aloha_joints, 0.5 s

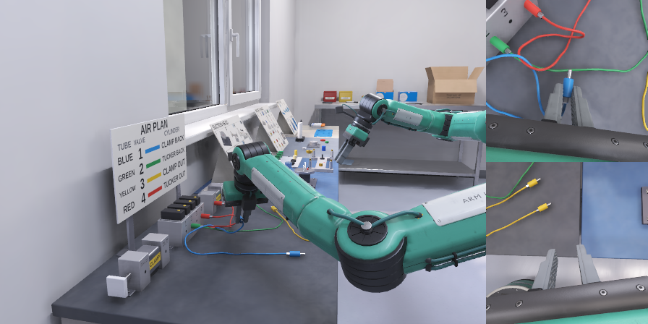R joints 53 77 -43 125 -105 77 30, 536 -371 161, 49 13 -86, 25 -97 0, 28. L joints 68 19 -59 73 -112 76 -12, 756 31 71, 27 -41 -87, -84 -55 0, 13. Torso joints 485. Camera 451 945 430, 30 -93 -21, -95 -31 -1
[1.187, 0.324, -1.033, 1.275, -1.949, 1.321, -0.203, 0.11, 0.931, 1.340, -0.743, 2.185, -1.837, 1.352, 0.526, 0.25, 0.485]

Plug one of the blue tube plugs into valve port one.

[1.191, 0.283, -1.059, 1.270, -2.337, 1.380, 0.577, 0.00, 0.931, 1.340, -0.744, 2.185, -1.839, 1.351, 0.526, 0.25, 0.485]
